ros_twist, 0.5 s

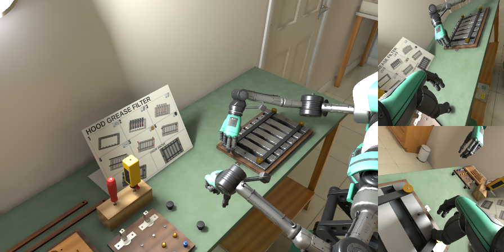R 578 56 56, 0 -1 -100, -17 99 -1, 38, tips 18 18 125, 24 71 125, 6 70 125, -10 40 66, -22 39 59. L 470 401 155, 0 1 -100, -63 78 1, 37, tips 15 -21 125, 24 -73 125, 7 -73 125, -10 -40 66, -21 -40 59. Base. Camera 226 1054 991, 39 -68 -62, -86 -50 1

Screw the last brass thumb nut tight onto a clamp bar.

right_twist: {linear: {x: 0.053, y: -0.002, z: 0.000}, angular: {x: 0.01, y: -0.01, z: 0.00}}
right_gripper: {position: 0.030}
right_thumb: {thumb_x: -0.003, thumb_y: 0.005, thumb_z: -0.001}
right_index: {index_x: 0.000, index_y: 0.000, index_z: 0.000}
right_middle: {middle_x: 0.000, middle_y: 0.000, middle_z: 0.000}
right_ring: {ring_x: 0.000, ring_y: 0.000, ring_z: 0.000}
right_little: {little_x: 0.000, little_y: 0.000, little_z: 0.000}
left_twist: {linear: {x: 0.000, y: 0.000, z: 0.000}, angular: {x: 0.00, y: 0.00, z: 0.00}}
left_gripper: {position: 0.037}
left_thumb: {thumb_x: 0.000, thumb_y: 0.000, thumb_z: 0.000}
left_index: {index_x: 0.000, index_y: 0.000, index_z: 0.000}
left_middle: {middle_x: 0.000, middle_y: 0.000, middle_z: 0.000}
left_ring: {ring_x: 0.000, ring_y: 0.000, ring_z: 0.000}
left_little: {little_x: 0.000, little_y: 0.000, little_z: 0.000}
cmd_vel: {linear: {x: 0.000, y: 0.000}, angular: {z: 0.000}}
